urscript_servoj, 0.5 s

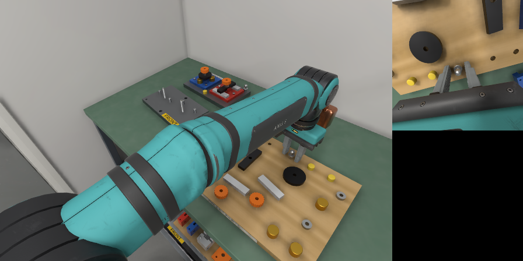R joints -7 16 85 0 79 4, 808 97 35, 0 0 -100, -5 100 0, 31. Camera 359 -126 560, 38 63 -68, 81 -58 -8
servoj([-0.1289, 0.2721, 1.4869, 0.0003, 1.3805, 0.0777])
rq_move(184)

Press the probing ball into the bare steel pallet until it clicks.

servoj([-0.1332, 0.2683, 1.4582, 0.0000, 1.4140, 0.0820])
rq_move(255)
